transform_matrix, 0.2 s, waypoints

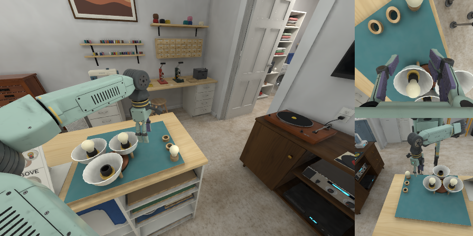R 685 -39 175, 0 0 -100, -90 44 0, 66. Base. Camera 240 -30 530, 79 -29 -54, -34 -94 0
matrix: -0.439 -0.899 -0.004 0.685 -0.899 0.439 0.002 -0.039 0.000 0.004 -1.000 0.175; gripper: 0.066
base: 0.000 0.000 0.000

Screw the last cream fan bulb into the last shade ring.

matrix: 0.000 -1.000 -0.005 0.657 -1.000 0.001 -0.008 -0.094 0.008 0.005 -1.000 0.164
